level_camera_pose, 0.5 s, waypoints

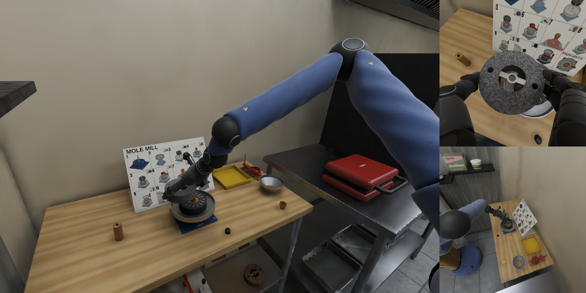R -127 473 679, -48 76 43, 67 0 75, 117, tips 0 -72 177, 15 67 179, -15 67 178. Base. Camera 666, 2 39 92, 100 -5 0
R468618420452576543567500575117t500500500i500500500m500500500 B500500500

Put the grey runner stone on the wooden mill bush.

R479619435452576544567500574102t500526501i500479501m500478501
